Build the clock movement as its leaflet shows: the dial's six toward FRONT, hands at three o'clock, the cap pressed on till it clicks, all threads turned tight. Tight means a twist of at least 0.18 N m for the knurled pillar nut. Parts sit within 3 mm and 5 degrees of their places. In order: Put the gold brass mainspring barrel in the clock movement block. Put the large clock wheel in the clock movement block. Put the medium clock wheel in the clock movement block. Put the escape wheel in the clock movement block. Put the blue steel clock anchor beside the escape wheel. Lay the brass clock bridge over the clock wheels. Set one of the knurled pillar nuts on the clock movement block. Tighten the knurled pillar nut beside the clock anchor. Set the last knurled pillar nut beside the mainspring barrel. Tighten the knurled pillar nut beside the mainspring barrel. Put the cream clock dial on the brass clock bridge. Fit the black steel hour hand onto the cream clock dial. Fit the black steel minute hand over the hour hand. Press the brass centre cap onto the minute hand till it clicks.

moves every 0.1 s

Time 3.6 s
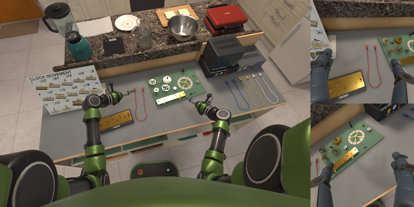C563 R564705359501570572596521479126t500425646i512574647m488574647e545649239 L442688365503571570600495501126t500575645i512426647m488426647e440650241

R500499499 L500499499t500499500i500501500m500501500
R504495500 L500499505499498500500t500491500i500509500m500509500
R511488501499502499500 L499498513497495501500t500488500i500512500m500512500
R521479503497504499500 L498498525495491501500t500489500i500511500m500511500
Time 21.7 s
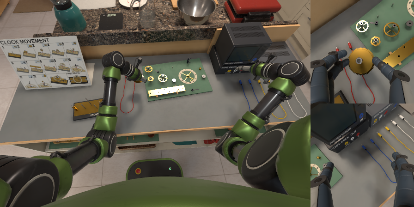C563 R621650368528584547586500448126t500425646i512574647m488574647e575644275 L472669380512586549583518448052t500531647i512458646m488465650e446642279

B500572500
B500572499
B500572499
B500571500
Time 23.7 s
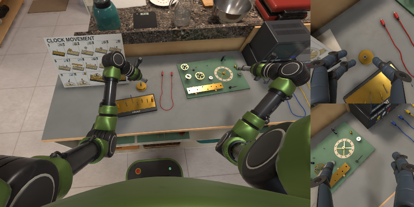C563 R621651368527584547586501448126t500425646i512574647m488574647e569644275 L471669380511587549583519448046t500532645i512458646m488479647e441642279

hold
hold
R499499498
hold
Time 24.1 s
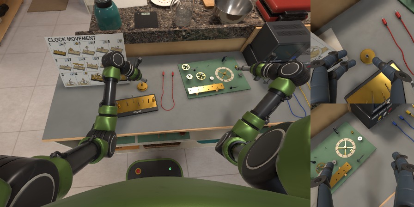C563 R622650368528584547586500448126t500425646i512574647m488574647e572644274 L472669380512586549583518448046t500532645i512458646m488479647e444642279

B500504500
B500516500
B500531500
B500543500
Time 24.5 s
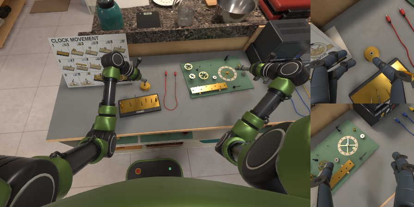C563 R619651368527584547586501448126t500425646i512574647m488574647e570644274 L470669379511587549583519448046t500532645i512458646m488479647e442642279

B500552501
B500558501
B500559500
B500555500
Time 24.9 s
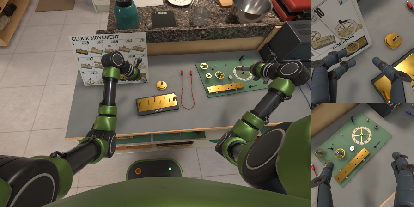C563 R622650368528584547586500448126t500425646i512574647m488574647e575644275 L473669380512586549583518448046t500532645i512458646m488479647e447642279

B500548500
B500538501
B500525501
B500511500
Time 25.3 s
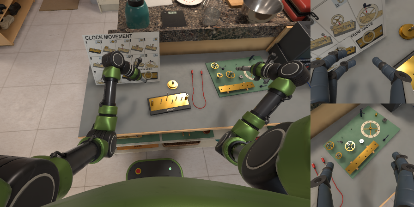C563 R622650368528584547586500448126t500425646i512574647m488574647e574644275 L473669380512586549584518448046t500532645i512458646m488479647e446642279

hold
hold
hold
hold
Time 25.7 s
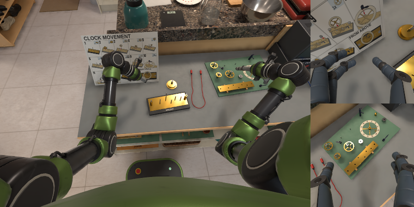C563 R621651368528584547586501448126t500425646i512574647m488574647e570644274 L472669380511587549583518448046t500532645i512458646m488479647e442642279

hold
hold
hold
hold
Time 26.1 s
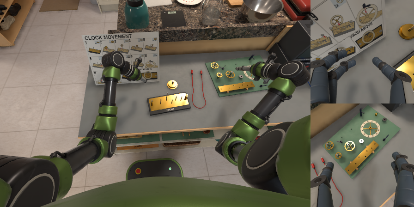C563 R621650368528584547586500448126t500425646i512574647m488574647e571644274 L472669380512586549583518448046t500532645i512458646m488479647e443642279

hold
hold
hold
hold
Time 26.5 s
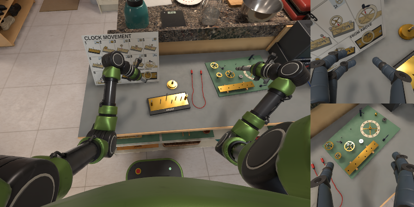C563 R621650368528584547586500448126t500425646i512574647m488574647e571644274 L472669380512586549583518448046t500532645i512458646m488479647e443642279

L507498499500498499500t500507500i500504500m500483499
L516498499500496498500t500511500i500499500m500479499
L529501500499495498500i500499500
L540505500499494498500
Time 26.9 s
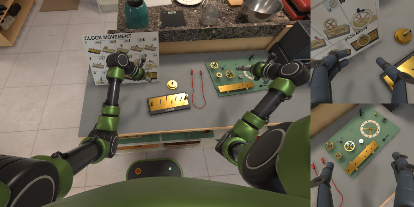C563 R621650368528584547586500448126t500425646i512574647m488574647e571644274 L479669380511587549586516452065t500541645i512459646m488460647e444642279

L551510501499493497500
L558514501499492497500
L563515501500492496500t500501500
L564516501500492496500
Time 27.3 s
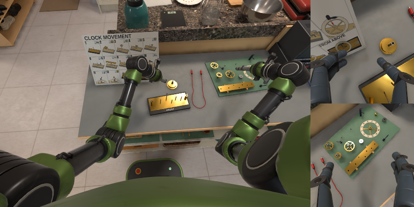C563 R621650368528584547586500448126t500425646i512574647m488574647e571644274 L500674381509587549591513460068t500543645i512458646m488458646e451641280

L563517502500492496500
L559520504500492497500
L548523508500493497500
L535525511500493498500
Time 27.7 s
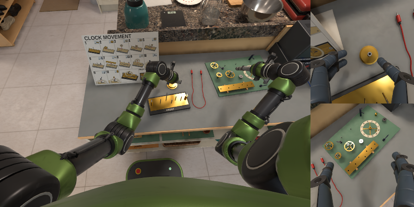C563 R621650368528584547586500448126t500425646i512574647m488574647e571644274 L518681382507587549594510468068t500543645i512458646m488458646e459638283

L521523511500494498500
L510520508500495499500
L503513504
hold
